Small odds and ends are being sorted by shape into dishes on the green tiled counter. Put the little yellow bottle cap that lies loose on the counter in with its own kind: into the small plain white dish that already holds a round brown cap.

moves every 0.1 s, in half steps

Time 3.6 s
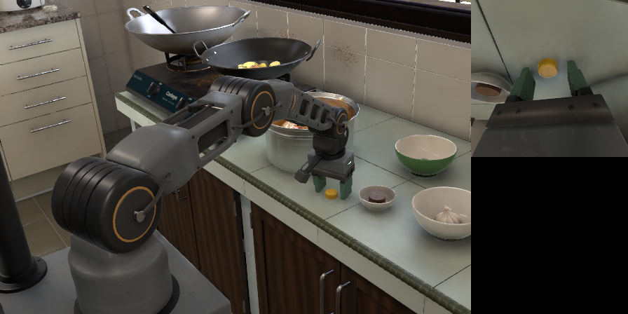C526 R550670544508599511421500561058e499584478

hold
R500500500500500500460
R500500500500500500460
R500500500500500500460
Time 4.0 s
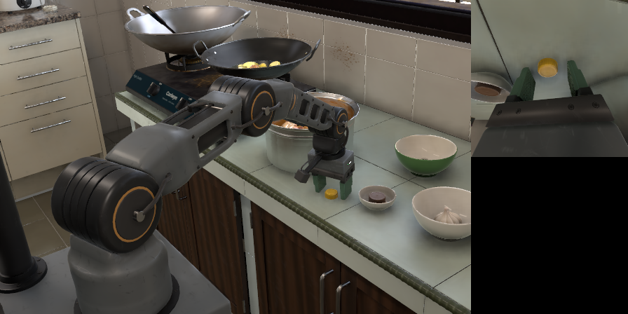C526 R550670544508599511421500561058e499584478

hold
R500500500500500500460
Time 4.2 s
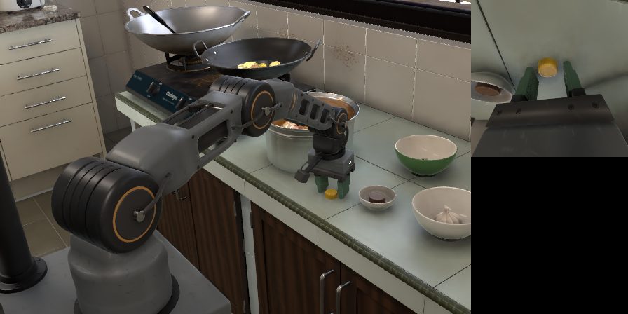C526 R550670544508599511421500561041e499584478

R500500500500500500460
R500500500500500500464
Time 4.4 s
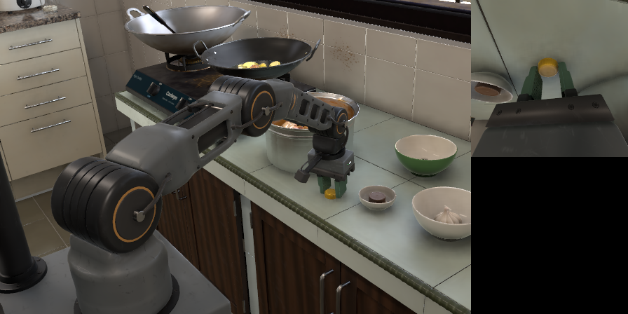C526 R550670544508599511421500561031e499584478

hold
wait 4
R500480496503502497500
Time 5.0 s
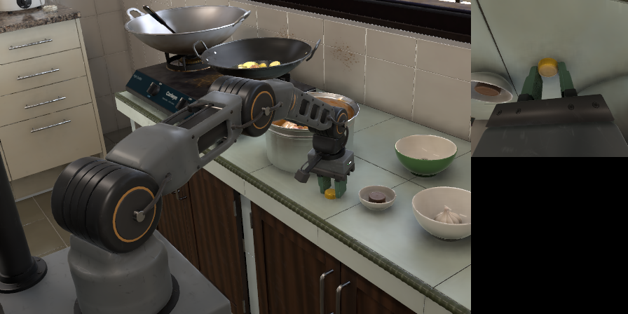C526 R550670544508599511421500561031e499584478

R505458491507504495500
R517436483512506491500
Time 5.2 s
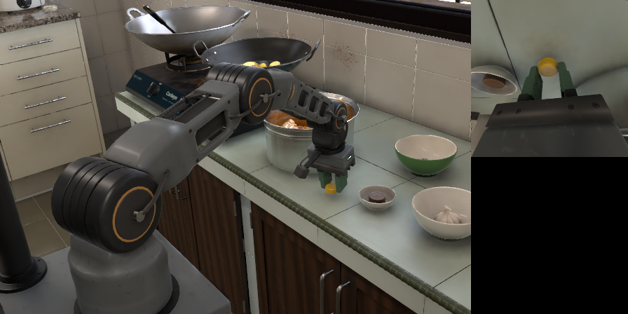C526 R550664543511598514422500562031e499577477

R528434472513508489500
R546436460516510485500
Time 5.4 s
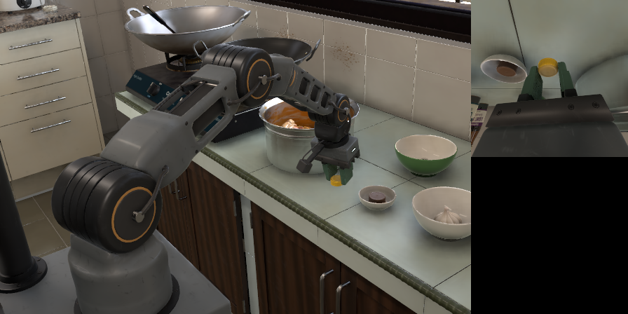C526 R554657540516597519424501564031e499568474

R560448450517512484500
R565468448517512484500
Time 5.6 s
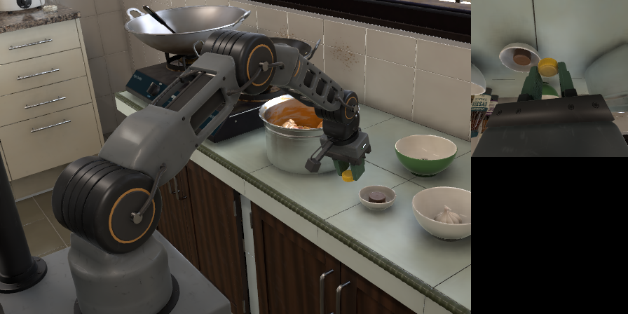C526 R561652534523594524427500568031e500561470

R561484452517510484500
R550496463516510485500
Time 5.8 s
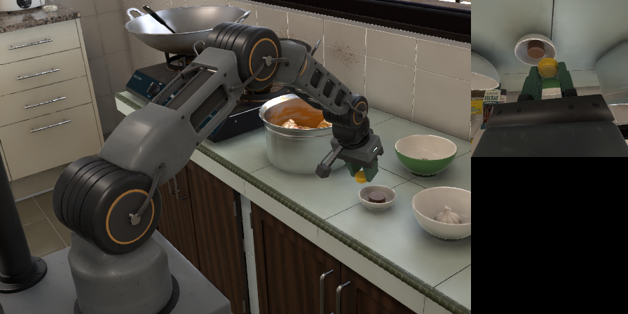C526 R567651530529591529429500570031e502558466

R539502469513508489500
R521502483506504493500
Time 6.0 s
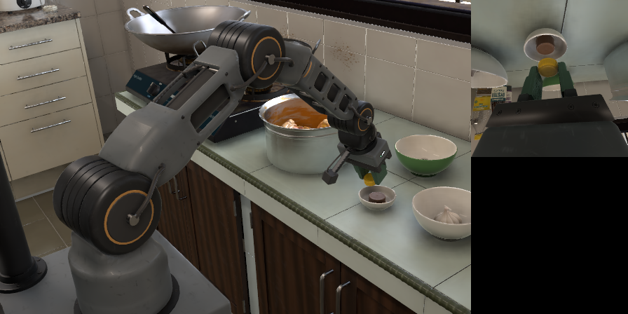C526 R570651527533589532431500572031e503557464

R508502493501502497500
hold
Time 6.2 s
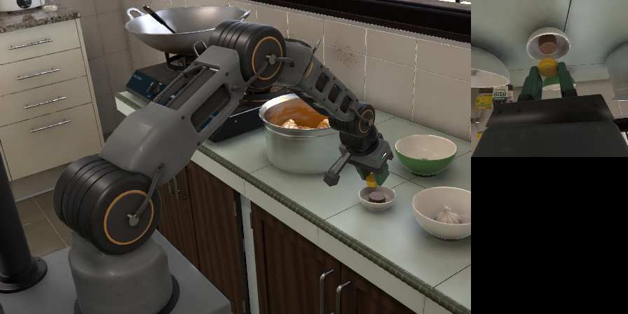C526 R571651526534588532431500573031e503557464

hold
R499518503
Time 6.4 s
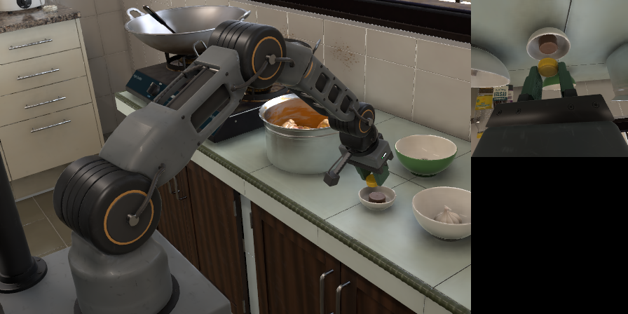C526 R571652526534588532431500573031e503557464

R499534503502500499500
R498542501
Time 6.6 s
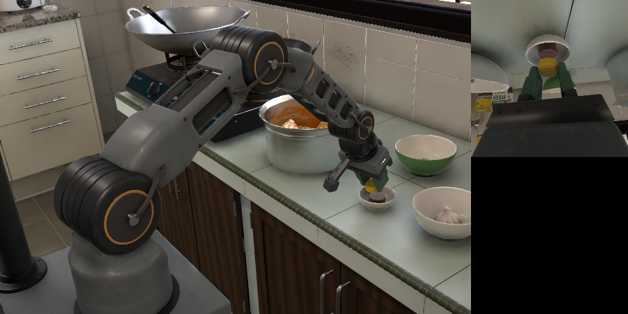C526 R571656527534588532431500573031e504559465

R500536500
R500528500
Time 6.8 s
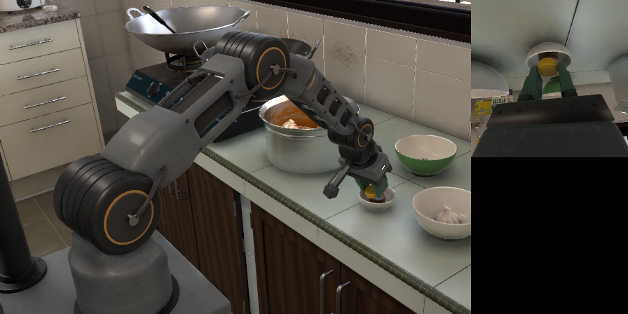C526 R570660527534588533431500573031e505561465

R500522500500500500514
hold
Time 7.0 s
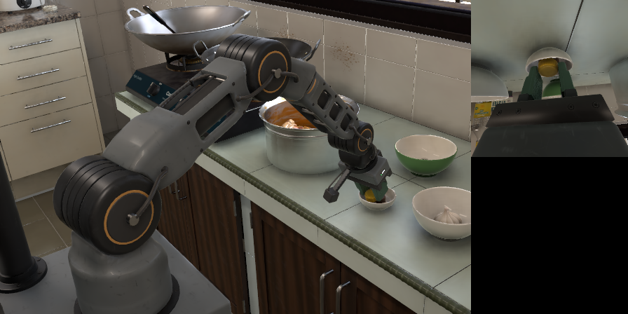C526 R570662527534588533431500573031e505563466

hold
R500500500
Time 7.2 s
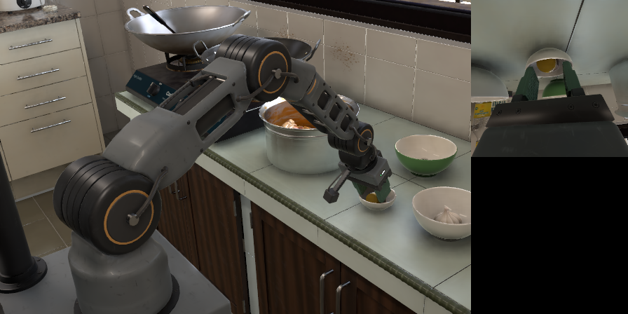C526 R570662527534588533431500573045e505563466

hold
hold
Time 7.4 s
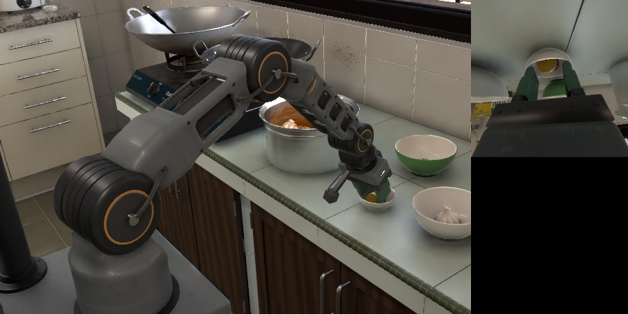C526 R570662527534588533431500573045e505563466

R495476493500500500506
R486452486500500500523
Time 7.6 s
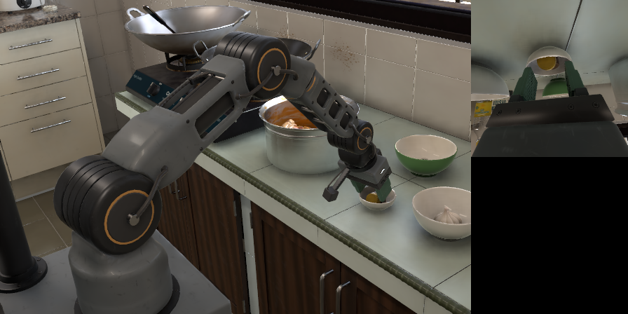C526 R570659526534588533431500573055e505562465

R475430475
R465424467500500500525
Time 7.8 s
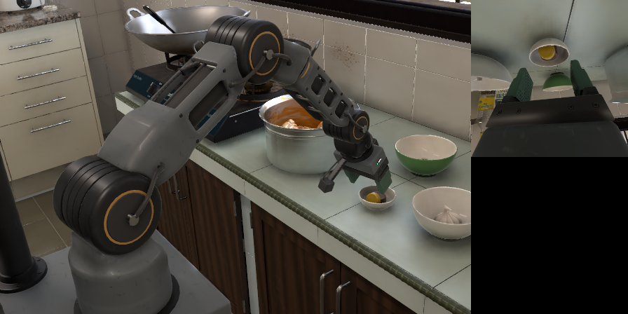C526 R567651523535588533431500573072e502555463

R458426459
R454434454499500503518
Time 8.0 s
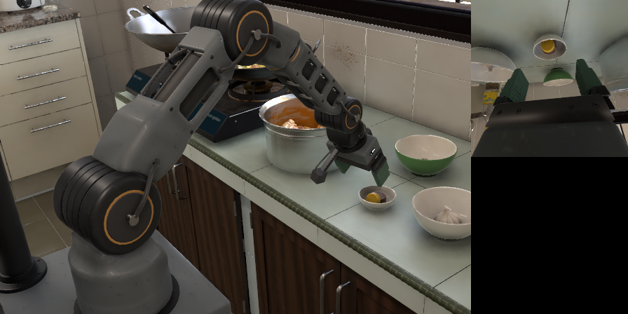C526 R562644519535588533431500573089e498546459

R457448457
R464462465
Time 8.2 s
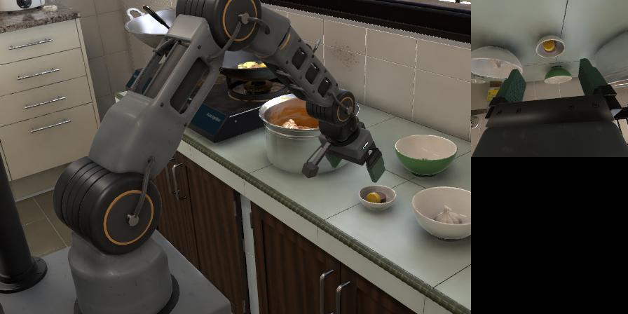C526 R558638514534588533431500573094e494539455

R479482480500500500500
hold
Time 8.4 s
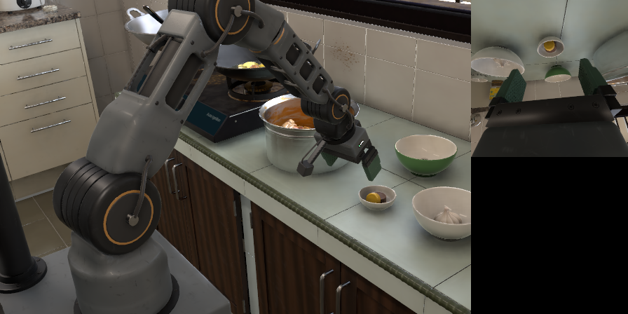C526 R556637513534588533431500573094e492536453

hold
hold
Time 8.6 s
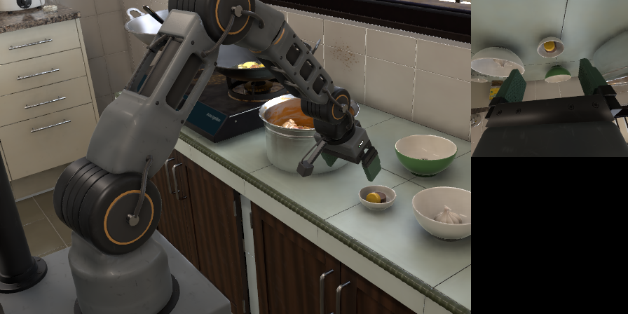C526 R556637513534588533431500573094e492536453

hold
hold
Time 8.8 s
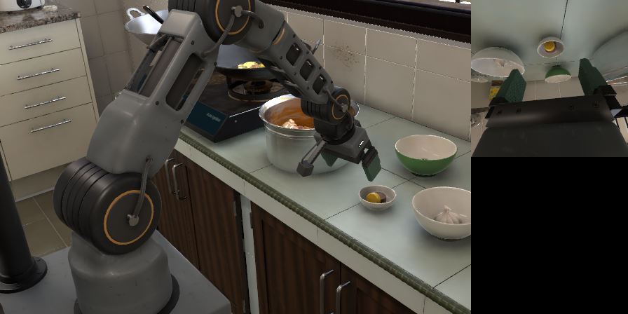C526 R556637513534588533431500573094e492536453

hold
hold
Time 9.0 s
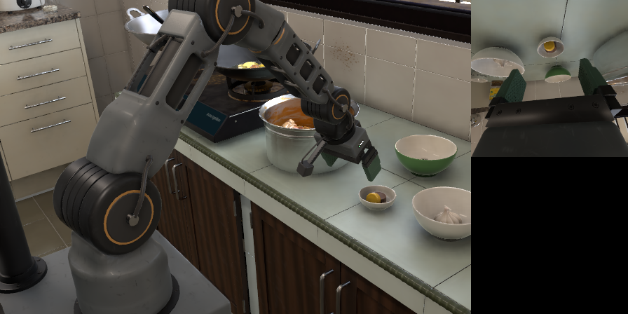C526 R556637513534588533431500573094e492536453

hold
hold
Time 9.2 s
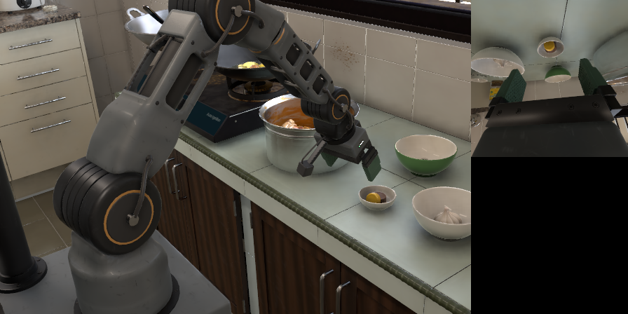C526 R556637513534588533431500573094e492536453

done
